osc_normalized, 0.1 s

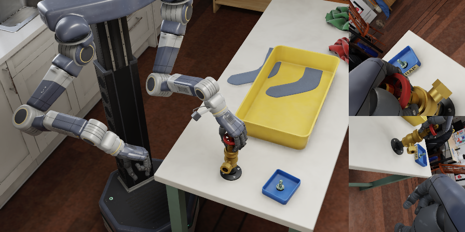R 481 -216 176, 33 -6 -94, 19 98 0, 15, tips 15 26 124, 15 68 126, 7 43 74, -10 40 66, -21 39 60. L 532 129 146, -1 0 -100, -95 -31 1, 20, tips 16 -30 123, 21 -66 124, 4 -65 123, -13 -64 122, -28 -66 110. Base. Camera 1486 -619 1405, -65 36 -67, 54 84 -7

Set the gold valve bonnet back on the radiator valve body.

[0.000, 0.000, 0.000, 0.000, 0.000, 0.000, 0.70, 0.000, 0.000, 0.000, 0.000, 0.000, 0.000, 0.000, 0.000, 0.000, 0.000, 0.000, 0.000, 0.000, 0.000, 0.000, -0.002, 0.000, 0.000, -0.001, -0.002, -0.344, 0.89, 0.000, 0.006, 0.006, 0.000, 0.000, 0.000, 0.000, 0.000, 0.000, 0.000, 0.000, 0.000, 0.000, 0.000, 0.000, 0.000, 0.000, 0.000]
